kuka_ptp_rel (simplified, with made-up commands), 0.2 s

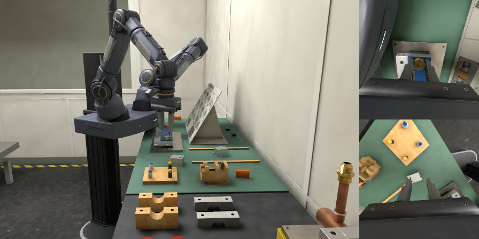R joints -23 34 -46 95 6 54 75, 475 -312 161, 0 0 -100, -100 9 0, 34. L joints 4 52 47 134 -74 55 -138, 262 48 66, -1 1 -100, 88 47 0, 26. Torso joints 582. Base. Camera 1016 -1212 449, -46 86 -24, 88 47 0

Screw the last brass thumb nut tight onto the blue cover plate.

L: PTP_REL {A1 0.92, A2 0.51, A3 0.99, A4 0.32, A5 -0.97, A6 0.60, A7 -11.37}
L: GRIP(0.0)
